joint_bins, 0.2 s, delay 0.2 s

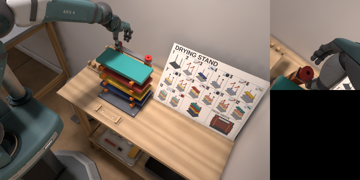R joints -85 27 93 23 0, 99 625 260, 0 0 -100, 9 100 0, 46, tips 7 16 124, 24 77 125, 7 77 125. Torso joints 608. Base. Camera 568 32 874, -34 51 -79, 83 56 1

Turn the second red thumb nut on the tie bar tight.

127 136 116 132 129 132 131 129 127 128 128 128 128 128 128 128 128 128 128
